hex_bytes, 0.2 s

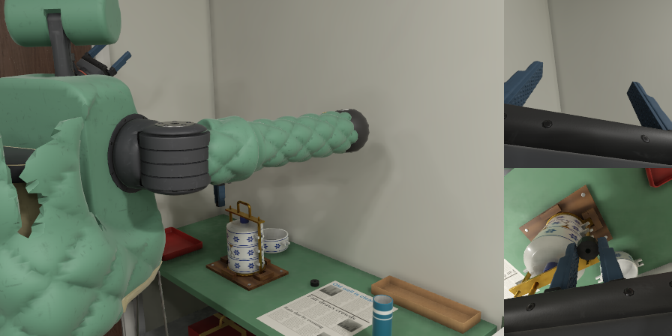R -127 587 1728, 0 100 0, -40 0 92, 26. L -443 87 1804, 65 -60 47, 73 32 -60, 110. Camera 819, -1 27 96, 100 3 0

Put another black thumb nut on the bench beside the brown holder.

9468459098077FE9DEFFF7F47F9800800800800000
